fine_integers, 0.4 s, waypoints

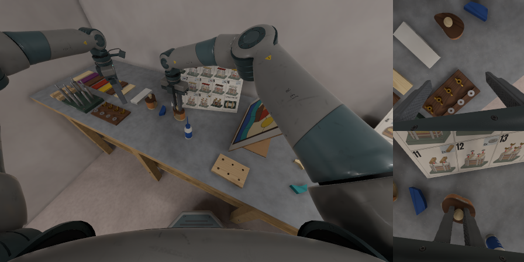R 692 106 77, 0 0 -100, -45 -89 0, 20. L 732 409 138, 0 0 -100, -88 -47 0, 125. Base. Head 0 52. Camera 133 3 579, 62 0 -79, 0 -100 0
69242,10634,7708,30546,-7230,-32,2000,73153,40901,13784,-26949,16134,-30,12486,0,0,0,-5,9017

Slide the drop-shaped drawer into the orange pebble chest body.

69174,10662,8579,30557,-7232,-15,21,73212,40719,13813,-27230,15665,-32,12486,4,5,2,-10,9014
